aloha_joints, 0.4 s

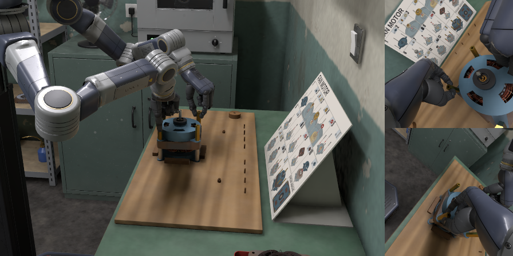R joints 41 65 -83 93 92 -71 -47, 437 -58 126, 0 -1 -100, -5 100 -1, 1, tips 15 35 124, 16 58 125, 7 44 70, -10 40 62, -21 40 56. L joints 29 50 -66 93 35 -76 20, 541 56 125, 0 1 -100, -89 45 0, 0, tips 15 -36 123, 16 -58 125, 7 -44 71, -10 -40 63, -21 -39 57. Torso joints 645. Base. Camera 635 -1278 643, -8 92 -39, 100 9 2
[0.506, 0.877, -1.157, 1.628, 0.617, -1.320, 0.356, 0.00, 0.015, -0.036, 0.123, 0.016, -0.058, 0.125, 0.007, -0.044, 0.071, -0.010, -0.040, 0.063, -0.021, -0.039, 0.057, 0.718, 1.143, -1.455, 1.620, 1.600, -1.239, -0.821, 0.01, 0.015, 0.035, 0.124, 0.016, 0.058, 0.125, 0.007, 0.044, 0.070, -0.010, 0.040, 0.062, -0.021, 0.040, 0.056, 0.645, 0.000, 0.000, 0.000]

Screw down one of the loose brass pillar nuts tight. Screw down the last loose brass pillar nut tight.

[0.514, 1.013, -1.123, 1.351, 1.270, -1.281, -0.614, 0.00, 0.016, -0.049, 0.119, 0.019, -0.043, 0.119, 0.007, -0.044, 0.066, -0.010, -0.041, 0.058, -0.020, -0.040, 0.054, 0.832, 1.041, -1.542, 1.936, 0.959, -1.141, 0.193, 0.01, 0.017, 0.046, 0.120, 0.018, 0.049, 0.121, 0.007, 0.044, 0.065, -0.010, 0.041, 0.059, -0.021, 0.040, 0.053, 0.645, 0.000, 0.000, 0.000]
